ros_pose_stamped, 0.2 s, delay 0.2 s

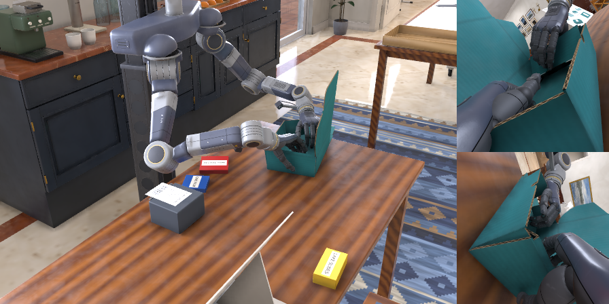R 534 -189 798, 55 14 -83, 4 98 20, 56, tips 15 16 124, 20 89 125, 4 85 126, -12 79 122, -27 81 110. L 542 -3 767, 19 -48 -85, -39 76 -52, 0, tips 60 -93 84, 23 -58 116, 6 -63 123, -12 -57 117, -31 -56 103. Base. Camera 821 -1569 1596, -31 82 -48, 94 34 -3
right_pose: {position: {x: 0.5336, y: -0.1889, z: 0.7983}, orientation: {x: 0.050, y: 0.954, z: 0.090, w: 0.282}}
right_gripper: {position: 0.0555}
right_thumb: {thumb_x: 0.0154, thumb_y: 0.0163, thumb_z: 0.1240}
right_index: {index_x: 0.0201, index_y: 0.0889, index_z: 0.1251}
right_middle: {middle_x: 0.0039, middle_y: 0.0848, middle_z: 0.1256}
right_ring: {ring_x: -0.0123, ring_y: 0.0794, ring_z: 0.1217}
right_little: {little_x: -0.0271, little_y: 0.0807, little_z: 0.1097}
left_pose: {position: {x: 0.5422, y: -0.0028, z: 0.7671}, orientation: {x: -0.219, y: 0.937, z: -0.268, w: 0.039}}
left_gripper: {position: 0.0000}
left_thumb: {thumb_x: 0.0600, thumb_y: -0.0934, thumb_z: 0.0839}
left_index: {index_x: 0.0226, index_y: -0.0581, index_z: 0.1159}
left_middle: {middle_x: 0.0056, middle_y: -0.0625, middle_z: 0.1230}
left_ring: {ring_x: -0.0118, ring_y: -0.0567, ring_z: 0.1167}
left_little: {little_x: -0.0315, little_y: -0.0557, little_z: 0.1033}
base: {forward: 0.0000, left: 0.0000, turn_left: 0.000}

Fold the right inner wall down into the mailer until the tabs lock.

right_pose: {position: {x: 0.5333, y: -0.2010, z: 0.7804}, orientation: {x: 0.042, y: 0.956, z: 0.036, w: 0.289}}
right_gripper: {position: 0.0427}
right_thumb: {thumb_x: 0.0149, thumb_y: 0.0160, thumb_z: 0.1240}
right_index: {index_x: 0.0207, index_y: 0.0803, index_z: 0.1249}
right_middle: {middle_x: 0.0041, middle_y: 0.0827, middle_z: 0.1253}
right_ring: {ring_x: -0.0123, ring_y: 0.0781, ring_z: 0.1217}
left_pose: {position: {x: 0.5395, y: -0.0030, z: 0.7478}, orientation: {x: -0.221, y: 0.943, z: -0.248, w: 0.017}}
left_thumb: {thumb_x: 0.0599, thumb_y: -0.0933, thumb_z: 0.0840}
left_index: {index_x: 0.0226, index_y: -0.0575, index_z: 0.1158}
left_middle: {middle_x: 0.0052, middle_y: -0.0602, middle_z: 0.1225}
left_ring: {ring_x: -0.0118, ring_y: -0.0557, ring_z: 0.1167}
left_little: {little_x: -0.0315, little_y: -0.0562, little_z: 0.1032}
base: {forward: 0.0001, left: 0.0001, turn_left: 0.001}
